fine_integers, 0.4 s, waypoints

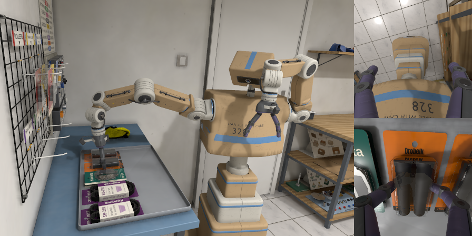R 119 -724 24, -3 12 -99, -98 -22 0, 59, tips 0 -38 146, 0 37 146. L 281 -42 238, 0 0 -100, 0 -100 0, 126, tips 0 75 146, 0 -74 147. Base. Camera 1189 -555 566, -95 15 -28, 13 99 7
11890,-72442,2367,-23882,19161,1455,5884,0,-3810,14567,0,3734,14644,28107,-4230,23756,-31395,6,25,12610,0,7457,14601,0,-7408,14653,0,0,0

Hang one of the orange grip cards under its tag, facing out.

11927,-72454,4444,-23892,19177,1402,4321,0,-1156,13886,0,-59,13452,28093,-4224,23764,-31387,4,13,12610,0,7458,14601,0,-7408,14653,-1,0,1
